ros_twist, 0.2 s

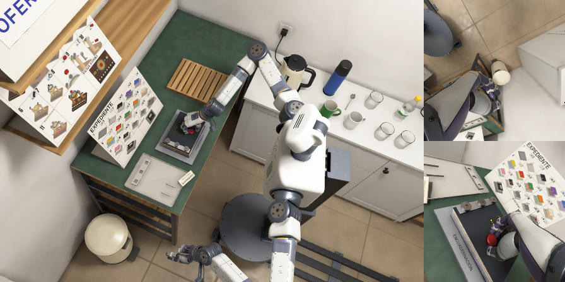R 501 -235 80, 1 0 -100, 96 28 0, 26, tips 15 25 125, 24 66 126, 6 66 126, -10 40 66, -21 39 60. L 463 403 159, 95 -3 -31, 31 1 95, 10, tips 15 -34 124, 24 -59 125, 7 -60 125, -10 -40 66, -21 -39 59. Camera 398 645 1703, -1 -46 -89, -98 -17 10

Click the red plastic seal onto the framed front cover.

right_twist: {linear: {x: 0.000, y: 0.000, z: 0.000}, angular: {x: 0.00, y: 0.00, z: 0.00}}
right_gripper: {position: 0.010}
right_thumb: {thumb_x: 0.000, thumb_y: 0.011, thumb_z: -0.004}
right_index: {index_x: 0.001, index_y: -0.008, index_z: -0.004}
right_middle: {middle_x: 0.000, middle_y: -0.006, middle_z: -0.003}
right_ring: {ring_x: 0.000, ring_y: 0.000, ring_z: -0.005}
right_little: {little_x: 0.000, little_y: 0.000, little_z: 0.000}
left_twist: {linear: {x: 0.000, y: 0.000, z: 0.000}, angular: {x: 0.00, y: 0.00, z: 0.00}}
left_gripper: {position: 0.010}
left_thumb: {thumb_x: 0.000, thumb_y: 0.000, thumb_z: 0.000}
left_index: {index_x: 0.000, index_y: 0.000, index_z: 0.000}
left_middle: {middle_x: 0.000, middle_y: 0.000, middle_z: 0.000}
left_ring: {ring_x: 0.000, ring_y: 0.000, ring_z: 0.000}
left_little: {little_x: 0.000, little_y: 0.000, little_z: 0.000}
